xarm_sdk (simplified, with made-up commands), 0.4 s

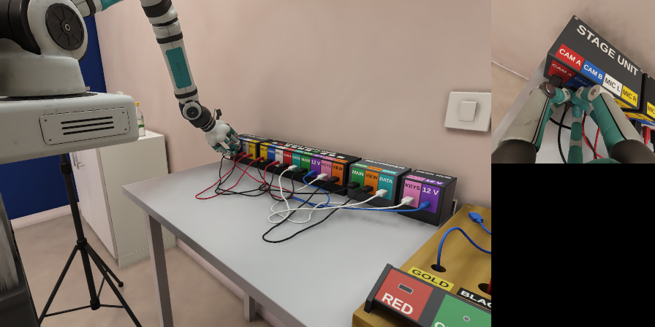R 671 272 64, 71 -1 -71, -27 -93 -25, 11, tips 0 -11 142, 6 -1 140, 7 9 143, -3 17 144, -13 -12 145. Base. Camera -31 -608 350, 62 72 -29, 75 -66 -3
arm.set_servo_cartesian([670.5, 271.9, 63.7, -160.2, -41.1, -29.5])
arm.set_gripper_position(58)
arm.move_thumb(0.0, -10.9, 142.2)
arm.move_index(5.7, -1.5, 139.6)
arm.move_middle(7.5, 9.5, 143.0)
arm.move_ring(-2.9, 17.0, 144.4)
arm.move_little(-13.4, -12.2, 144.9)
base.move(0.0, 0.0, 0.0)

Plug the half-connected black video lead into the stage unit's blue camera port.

arm.set_servo_cartesian([678.7, 271.4, 61.9, -160.2, -41.3, -29.6])
arm.set_gripper_position(2)
arm.move_thumb(0.0, -1.3, 136.3)
arm.move_index(-5.1, 2.0, 131.1)
arm.move_middle(-4.5, -5.5, 131.1)
arm.move_ring(4.5, -6.1, 129.6)
arm.move_little(8.1, 3.7, 129.1)
base.move(-0.1, 0.0, 0.0)
